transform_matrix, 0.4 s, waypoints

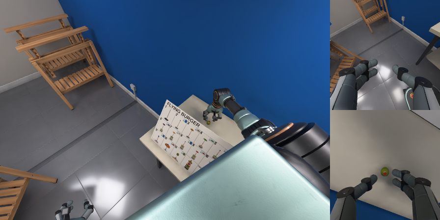R 418 -568 926, 0 0 -100, 71 71 0, 32, tips 0 -26 145, 12 24 146, -12 24 147. L 321 239 1047, 73 0 -69, -26 -93 -27, 32, tips 0 25 146, 12 -24 147, -12 -24 147. Base. Head -30 52. Camera 116 -39 1700, 53 -31 -79, -50 -87 0
right matrix: -0.709 0.705 0.000 0.418 0.705 0.709 0.004 -0.568 0.003 0.002 -1.000 0.926; gripper: 0.032; thumb: 0.000 -0.026 0.145; index: 0.012 0.024 0.146; middle: -0.012 0.024 0.147
left matrix: 0.634 -0.260 0.728 0.321 -0.376 -0.927 -0.004 0.239 0.676 -0.271 -0.685 1.047; gripper: 0.032; thumb: 0.000 0.025 0.146; index: 0.012 -0.024 0.147; middle: -0.012 -0.024 0.147
base: 0.000 0.000 0.000
head: -0.523 0.907

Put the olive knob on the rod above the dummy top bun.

right matrix: -0.702 0.712 -0.002 0.418 0.712 0.702 0.005 -0.573 0.005 0.002 -1.000 0.881; thumb: 0.000 -0.025 0.145; index: 0.012 0.023 0.146
left matrix: 0.634 -0.260 0.728 0.321 -0.375 -0.927 -0.004 0.239 0.676 -0.271 -0.685 1.046; index: 0.012 -0.025 0.147; middle: -0.012 -0.025 0.147
